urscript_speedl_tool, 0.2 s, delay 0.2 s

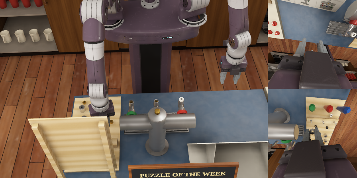R -178 1101 742, 0 100 0, -97 0 -25, 19. L 348 1009 883, 0 100 1, -100 0 1, 44. Base. Camera 1326, -4 76 64, 100 5 0

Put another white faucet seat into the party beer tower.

speedl(in_tool([0.016, -0.183, -0.081, 0.01, 0.00, -1.31]), a=5) # right
rq_move(254) # right
speedl(in_tool([0.000, 0.000, 0.000, 0.00, 0.00, 0.00]), a=5) # left
rq_move(136) # left
set_base([0.000, 0.000, 0.00])
